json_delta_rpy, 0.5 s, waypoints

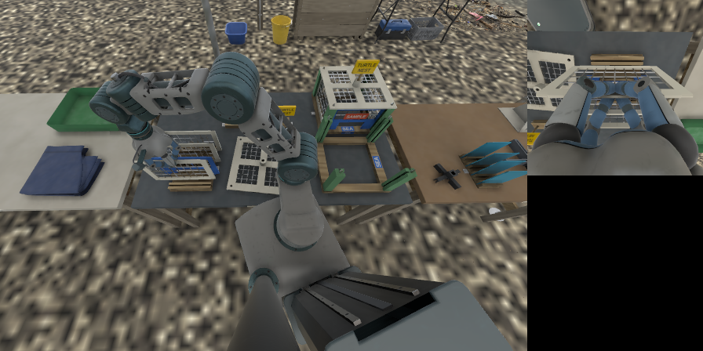R 421 350 985, 0 0 -100, 90 44 0, 7, tips 0 -11 156, 11 0 156, 0 14 156, -14 0 156. Base. Camera -2 142 1535, 41 -15 -90, -34 -94 0

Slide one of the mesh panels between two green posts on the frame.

{"arm": {"position": {"x": -11.9, "y": -132.0, "z": 61.2}, "rotation": {"roll": -0.2, "pitch": 0.1, "yaw": 0.0}, "grip": 0.00, "thumb": {"thumb_x": 0.0, "thumb_y": 24.7, "thumb_z": -16.9}, "index": {"index_x": -36.0, "index_y": 0.0, "index_z": -29.0}, "middle": {"middle_x": 0.0, "middle_y": -36.8, "middle_z": -27.9}, "ring": {"ring_x": 37.0, "ring_y": 0.0, "ring_z": -29.0}}}
